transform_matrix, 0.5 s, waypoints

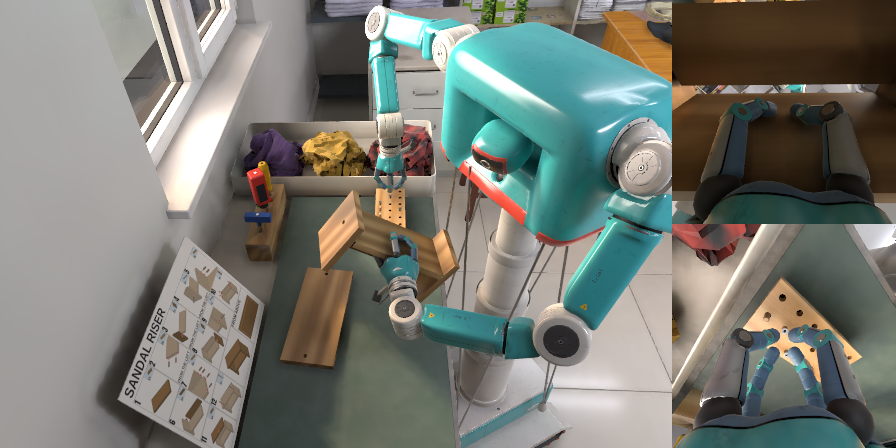R 137 -396 104, -1 0 -100, 56 83 -1, 18, tips 0 -15 123, 16 0 123, 0 16 123, -16 0 124. L 317 -67 244, -40 -92 6, 90 -40 -14, 19, tips 0 18 121, 19 0 122, 0 -14 122, -13 0 122. Base. Camera 755 663 1090, -27 -68 -68, -90 43 -7
right matrix: -0.828 0.561 -0.013 0.137 0.561 0.828 -0.001 -0.396 0.010 -0.007 -1.000 0.104; gripper: 0.018; thumb: 0.000 -0.015 0.123; index: 0.016 0.000 0.123; middle: 0.000 0.016 0.123; ring: -0.016 0.000 0.124
left matrix: -0.158 0.905 -0.395 0.317 0.001 -0.400 -0.916 -0.067 -0.987 -0.145 0.062 0.244; gripper: 0.019; thumb: 0.000 0.018 0.121; index: 0.019 0.000 0.122; middle: 0.000 -0.014 0.122; ring: -0.013 0.000 0.122
base: 0.000 0.000 0.000

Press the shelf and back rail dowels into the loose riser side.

right matrix: -0.828 0.560 -0.012 0.137 0.560 0.828 -0.001 -0.397 0.010 -0.008 -1.000 0.104; thumb: 0.000 -0.016 0.123; index: 0.016 0.000 0.124; ring: -0.017 0.000 0.124
left matrix: 0.446 0.791 -0.419 0.299 -0.204 -0.366 -0.908 -0.024 -0.872 0.490 -0.002 0.209; gripper: 0.004; thumb: 0.000 -0.011 0.100; index: -0.023 0.000 0.085; middle: 0.000 0.026 0.082; ring: 0.026 0.000 0.084
